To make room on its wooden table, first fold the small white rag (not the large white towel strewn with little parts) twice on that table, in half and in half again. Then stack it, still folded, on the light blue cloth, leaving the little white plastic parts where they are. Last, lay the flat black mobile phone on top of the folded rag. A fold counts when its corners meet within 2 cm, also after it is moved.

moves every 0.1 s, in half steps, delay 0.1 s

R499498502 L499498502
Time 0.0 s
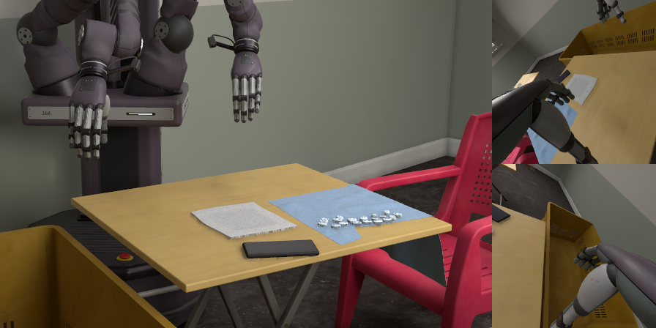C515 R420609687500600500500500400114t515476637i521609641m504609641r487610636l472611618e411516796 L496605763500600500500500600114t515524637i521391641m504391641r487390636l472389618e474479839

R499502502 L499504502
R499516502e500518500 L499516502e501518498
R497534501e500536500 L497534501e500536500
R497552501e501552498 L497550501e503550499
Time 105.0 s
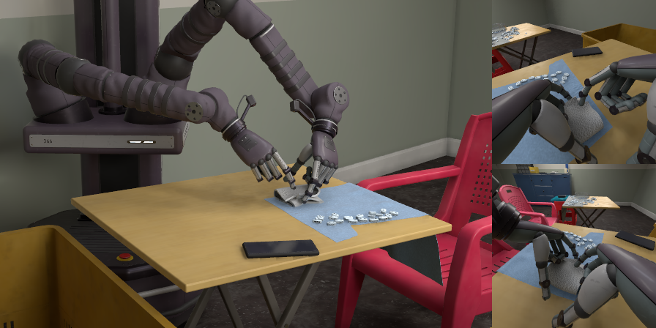C515 R520640736545583533554504416068t515485640i515600640m507535580r491532570l478532563e393582762 L532646733450586496469486594075t515521639i515396641m506465579r491468570l477468562e486535776

R490484463 L526478494
R494492460 L532470504
R497500460 L537468511
R503502465 L536468517
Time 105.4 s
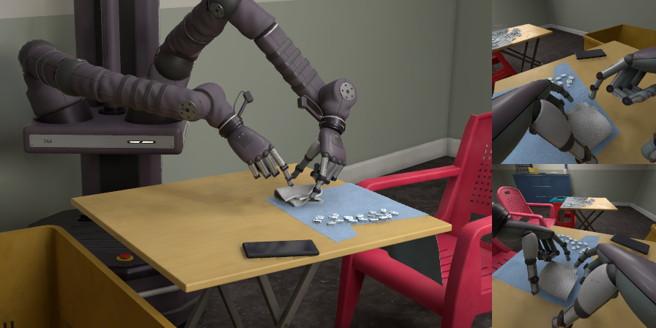C515 R519637730545583533554505416068t515485640i515600640m507535580r491532570l478532563e393583762 L537643732450586496469486594075t515521639i515396641m506465579r491468570l477468562e488536777

R503504472 L534474518
R504502484 L520482513
R499500493
L501496503
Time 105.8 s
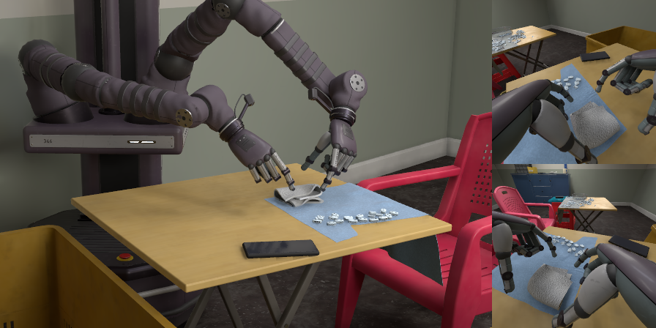C515 R519638725544583533554505416068t515485640i515600640m507535580r491532570l478532563e396587764 L543638734450586496469486594075t515521639i515396641m506465579r491468570l477468562e491536779

hold
R499498502
R500500504 L496496503
R510504515499498497500 L488494510501500498500
R522510527 L477492517
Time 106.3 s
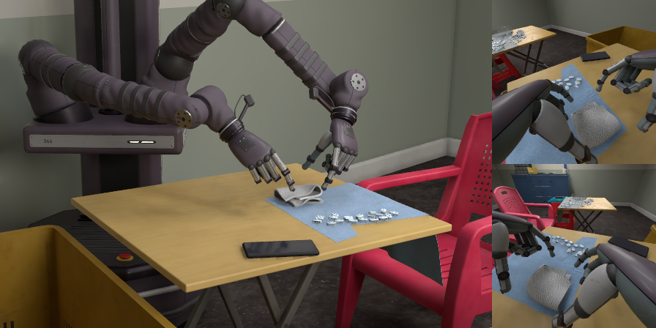C515 R519639724545583533554505416068t515485640i515600640m507535580r491532570l478532563e396587764 L543638734450586496469486594075t515521639i515396641m506465579r491468570l477468562e491536779

R526516532 L468492526
R523522528 L463496528
R513524518 L464502529
R506524510 L469508524
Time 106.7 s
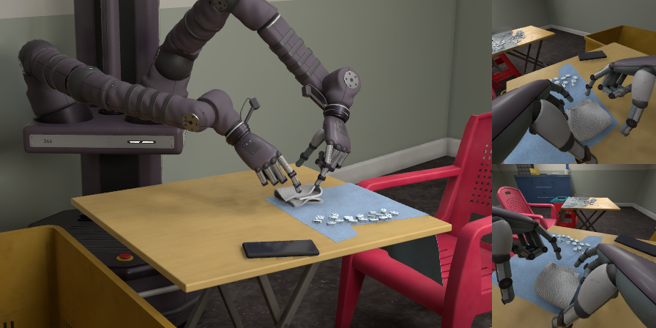C515 R524642729545583533555504416068t515485640i515600640m507535580r491532570l478532563e399589766 L538637738451587496469486594075t515521639i515396641m506465579r491468570l477468562e488531781

R499522502 L479514518
R494520499 L486518509e498512487
R492518498 L494520503
R493516496 L496520503
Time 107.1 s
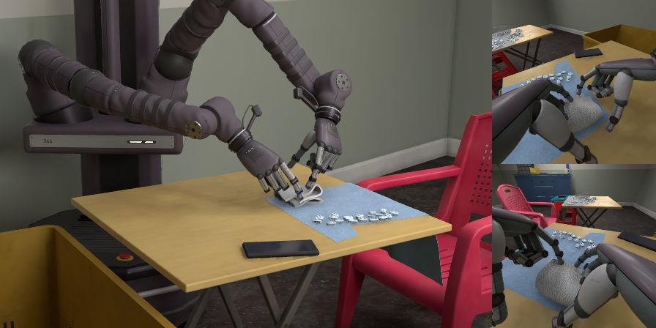C515 R525646730545583533555504416068t515485640i515600640m507535580r491532570l478532563e400591767 L534640741451587496469486594075t515521639i515396641m506465579r491468570l477468562e487529781

R495514497 L498518504
R496510500 L499518502
L500516500
R497502501 L499514502
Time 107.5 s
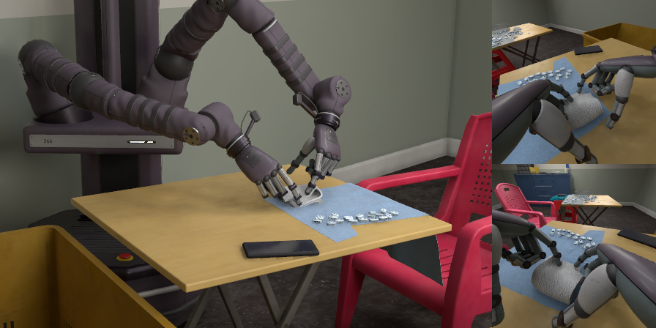C515 R524649729545583533555504416068t515485640i515600640m507535580r491532570l478532563e400593767 L534644742450587496469486594075t515521639i515396641m506465579r491468570l477468562e487532779

Ri499499500 L499508502i500499500
L497504501502500501500
hold
Li499499500
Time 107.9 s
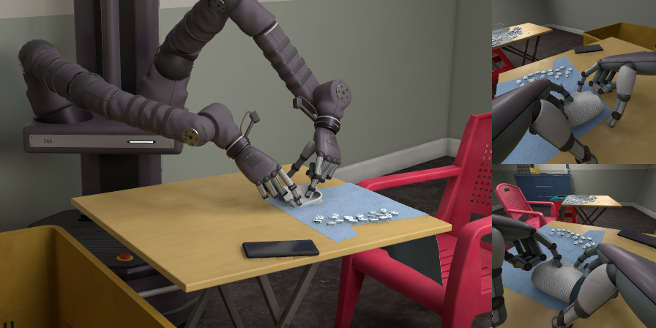C515 R524649729546583533555503416068t515485640i516599640m507535580r491532570l478532563e400593767 L534646742450587496469486594075t515521639i516396641m506465579r491468570l477468562e488533779

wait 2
R498492504i498500500
R498484504
R500480504i498500501 Li498498500
R504482505
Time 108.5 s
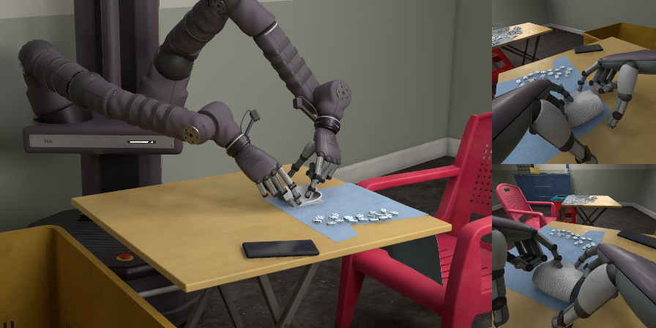C515 R524648729545583533555503416068t515485640i514600640m507535580r491532570l478532563e399593767 L534646742450587496469486594075t515521639i516396641m506465579r491468570l477468562e488533779

R505492507i501500500
R503504506
R500514504
R499516502 Li499497499
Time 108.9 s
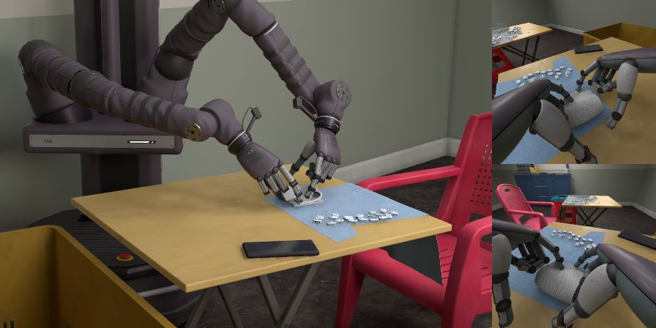C515 R524647730545583533555504416068t515485640i515600641m507535580r491532570l478532563e400592767 L534646742450587496469487594075t515521639i515396641m506465579r491468570l477468562e488533779

R497510501
hold
hold
hold
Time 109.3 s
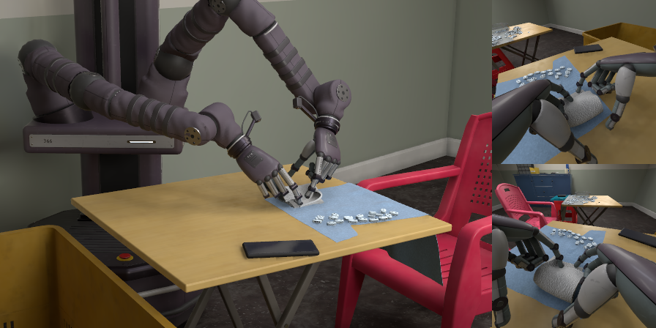C515 R524649730546583533555503416067t515485640i515599641m507535580r491532570l478532563e400593767 L534646742450587496469486594075t515521639i515396640m506465579r491468570l477468562e488533779

R499502502 L499500502
R499504502 L501500503
L503500504
L505500503
L509500505
Ri499502500 L511500506i498498500
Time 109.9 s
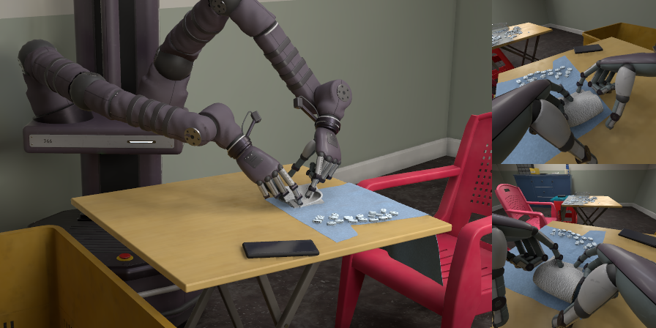C515 R525649730546583533555503416067t515485640i516598641m507535580r491532570l478532563e400593767 L534646742450587496469486594075t515521639i516395640m506465579r491468570l477468562e488534779

L511500508
Ri498502500 L511500508
L512500507i497500500
L512500507i497501500
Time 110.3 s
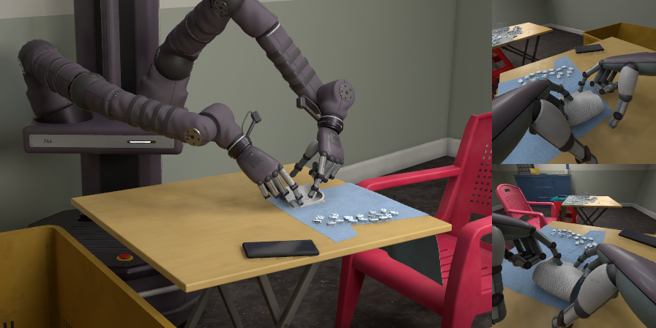C515 R525649730546583533555503416068t515484639i516599641m507535580r491532570l478532563e400593767 L536646742450587496469486594076t515521639i516393640m506465579r491468570l477468562e490534779

L511500506i497502500
L512500507
Ri498501500 L512500507i497502500
L512500507i497502500
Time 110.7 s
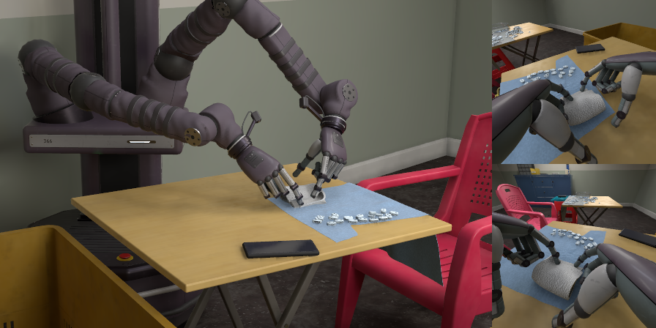C515 R525649730546583533555503416068t515484639i516600641m507535580r491532570l478532563e400593767 L538646743450586496470486594076t515521639i516394641m506465579r491468570l477468562e491535779

L510500507i497503500
Ri497501499 L508500506
hold
Ri497500500
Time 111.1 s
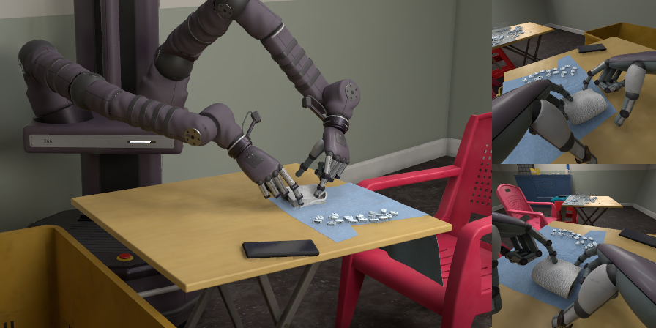C515 R525649730546583533555503417068t515485640i515600641m507535580r491532570l478532563e400593767 L540646743450586496469486594075t515521639i515395640m506465579r491468570l477468562e492536779

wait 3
Ri498499500 L504500502i498502500
L508500502
L510500503
L510500503
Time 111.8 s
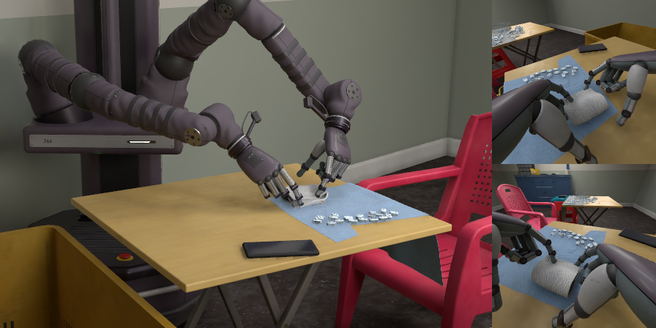C515 R525649730546583533555503417068t515485640i515600641m507535580r491532570l478532563e400593767 L541646743450587496469486594075t515521639i515396640m506465579r491468570l477468562e492536779

L508500502
Ri499498500 L508500502
R496498503
R495492502 Li498499500
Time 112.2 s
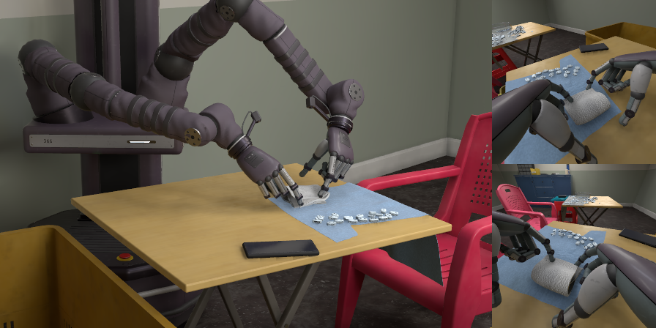C515 R525649730546583533555503417068t515485640i515600640m507535580r491532570l478532563e400593767 L542646743450587496469486594074t515521639i515397641m506465579r491468570l477468562e493537779

R496488500
R496484495
R499478493 L497496501
R500474491 L497492501i499498500
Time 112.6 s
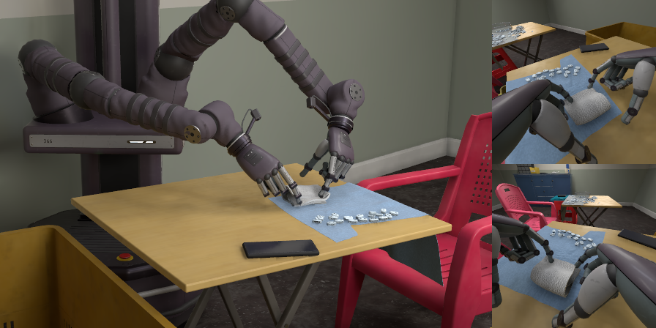C515 R524648730545583533555504416067t515485640i514599641m507535580r491532570l478532563e400592767 L543646743450587496469486594074t515521639i514397641m506465579r491468570l477468562e493537779

R496470491i501501500 L497486501
R490468488 L498480499i500497500
R482466486 L498472499
R478470486 L499466502
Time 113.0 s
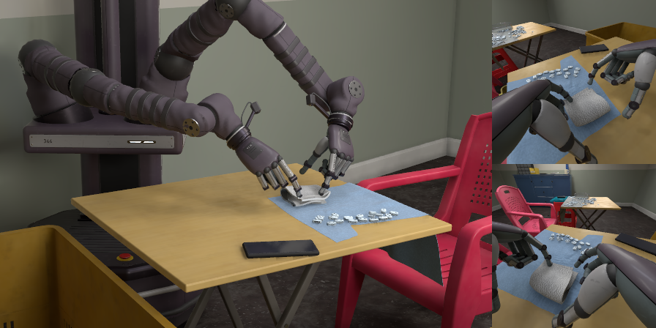C515 R524643727545583533555504416068t515484639i515599641m507535580r491532570l478532563e400590767 L542643743450587497469486594075t515521639i514395641m506465579r491468570l477468562e492536780

R474476489 L503462504i501501500
R474484493 L506462506
R480488494 L510466507i501501500
L509472509
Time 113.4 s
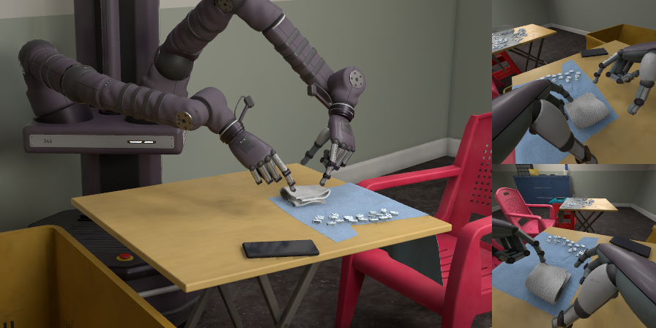C515 R519639725545583533555504416068t515484639i515599641m507535580r491532570l478532563e396588764 L543637744450587497469485594075t515521639i515396641m506465579r491468570l477468562e491532782

hold
L503490504
L499496502
hold
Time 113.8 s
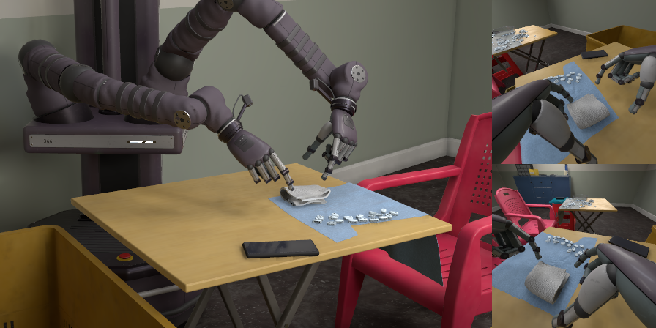C515 R519638725545583533555504416068t515484639i515599641m507535580r491532570l478532563e395587763 L544634744450587497469485594075t515521639i515396641m506465579r491468570l477468562e491531783

hold
R506514510 L488506476498500499500e492512485
R514528516498500499500 L476514451e486518475
R516540520 L467528439498502499500
R513538518 L467536446
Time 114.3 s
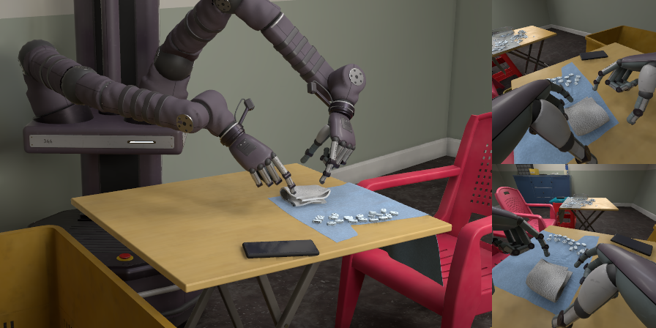C515 R521642726545583533555504416068t515484639i515599641m507535580r491532570l478532563e396589764 L542636739450587496469486594075t515521639i515396641m506465579r491468570l477468562e490532781

R509532514 L474540463
R505528512 L482538479
R501520507 L488530493
R499516506 L489522503
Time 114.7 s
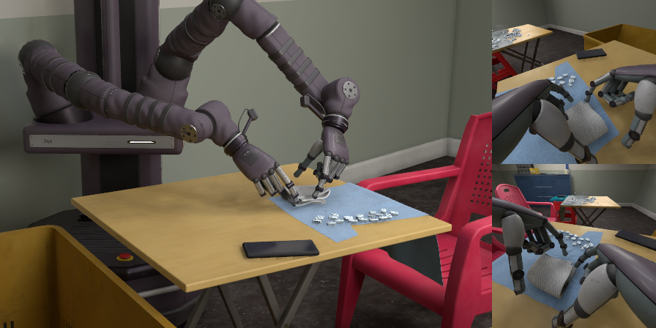C515 R522648729545583533555503416068t515484639i515599641m507535580r491532570l478532563e398592765 L538644732450587497470486594075t515521639i515396641m506465579r491468570l477468562e488536777

R498510504 L487512507
L486504509
L485498508
L485498508
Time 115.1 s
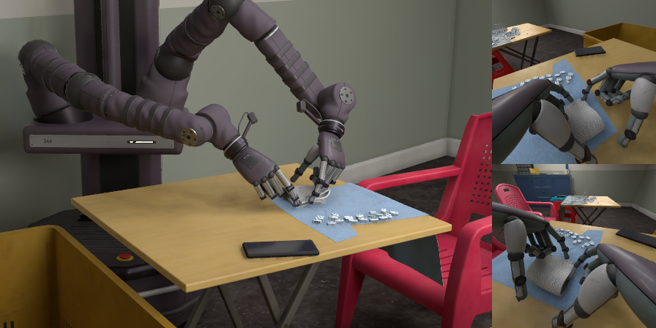C515 R522650729546583532555503416068t515484639i515599640m507535580r491532570l478532563e398593766 L535646733450587496470486594075t515521639i515396641m506465579r491468570l477468562e488537776

L483496507
L483496507
L484496505
L486496506
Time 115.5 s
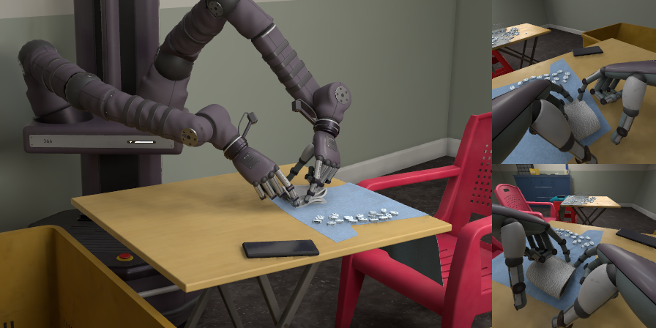C515 R522650729546583532555502416068t515484639i515599640m507535580r491532570l478532563e398593765 L533646734451587496469487594075t515521639i515396641m506465579r491468570l477468562e487535777

hold
hold
L499498497
L504498493
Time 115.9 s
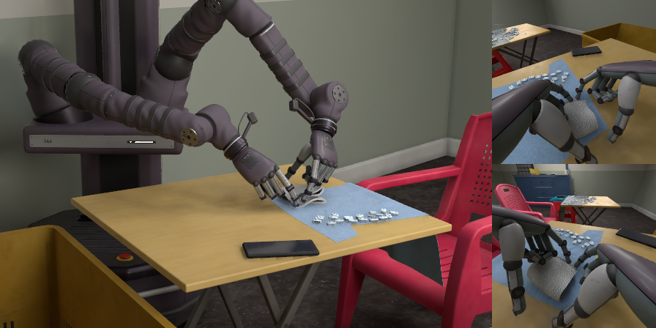C515 R522650729546583532555502416068t515484639i515599640m507535580r491532570l478532563e398593765 L531646735451587496469487594075t515521639i515396641m506465579r491468570l477468562e486534777

L509496487
L515494485
L521486486
L530474491
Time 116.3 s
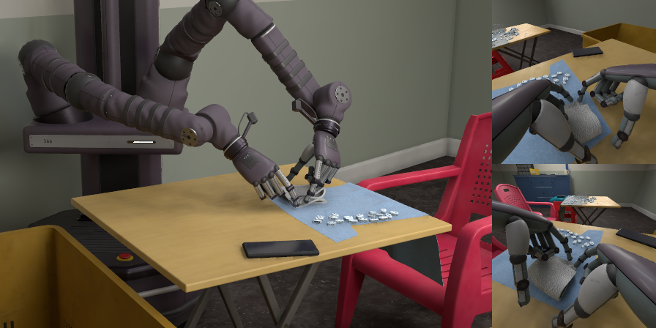C515 R522650729546583532555502416068t515484639i515599640m507535580r491532570l478532563e398593765 L533646732450587497470486594075t515521639i515396641m506465579r491468570l477468562e487535777

L544460503
L551454511e518504509
L538464514
hold
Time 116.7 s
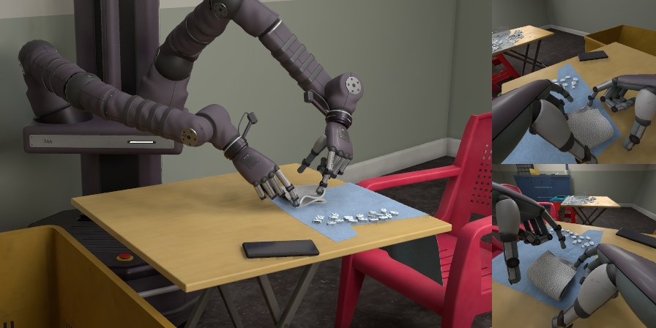C515 R522650729546583532555502416068t515484639i515599640m507535580r491532570l478532563e398593765 L541639733451587496469486594075t515521639i515396641m506465579r491468570l477468562e489535778

L503492504
hold
Ri499501501
R496500503
R496496503
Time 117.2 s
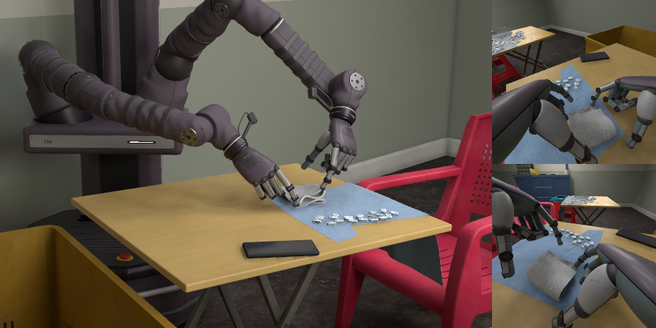C515 R522650729546583532555502416068t515484639i515599641m507535580r491532570l478532563e398593765 L543638733450587496469486594075t515521639i515396641m506465579r491468570l477468562e490536778

R496494500
R492492498
R488490493
R482484491i500500499
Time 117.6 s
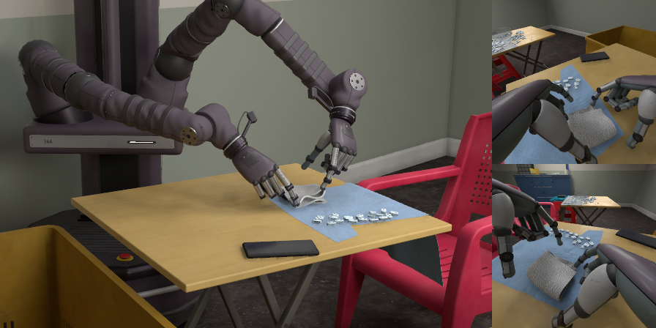C515 R522649729546583532555502416068t515485640i515600641m507535580r491532570l478532563e397593765 L543638733450587496469486594075t515521639i515396641m506465579r491468570l477468562e490536779

R482480488
R482470486
R486462488
R491458491i500499500
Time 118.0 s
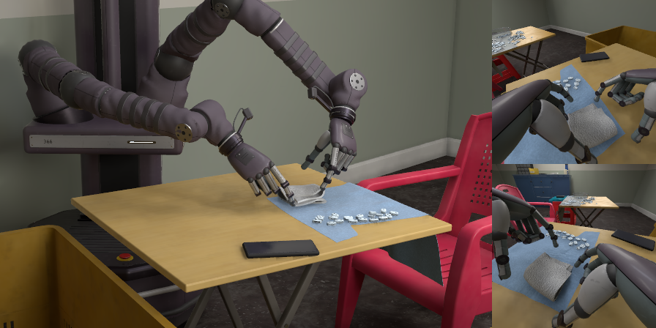C515 R519646726546583533555503416068t515485640i515600640m507535580r491532570l478532563e394591763 L543638733450587496469486594075t515521639i515396641m506465579r491468570l477468562e490536779

R494458494
R497470496
hold
hold
